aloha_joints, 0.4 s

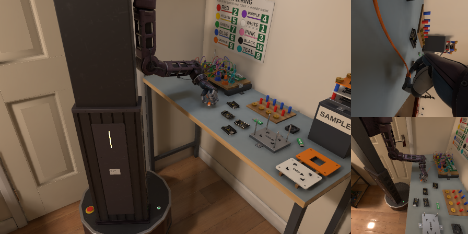R joints -5 -7 60 88 -55 -81 36, 50 -441 821, -69 16 -71, -22 -98 -1, 2, tips 15 28 90, 15 50 92, 5 36 54, -8 34 48, -18 34 44. Torso joints 828. Base. Camera -1058 -228 1446, 85 -4 -53, -4 -100 1
[-0.082, -0.114, 1.047, 1.543, -0.963, -1.412, 0.636, 0.03, 0.015, 0.028, 0.090, 0.015, 0.050, 0.092, 0.005, 0.036, 0.054, -0.008, 0.034, 0.048, -0.018, 0.034, 0.044, 0.828, 0.000, 0.000, 0.000]

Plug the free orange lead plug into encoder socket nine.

[-0.284, -0.043, 0.957, 1.855, -0.519, -1.362, 0.596, 0.00, 0.016, 0.040, 0.084, 0.018, 0.035, 0.083, 0.005, 0.037, 0.053, -0.009, 0.034, 0.047, -0.018, 0.034, 0.043, 0.828, 0.000, 0.000, 0.000]
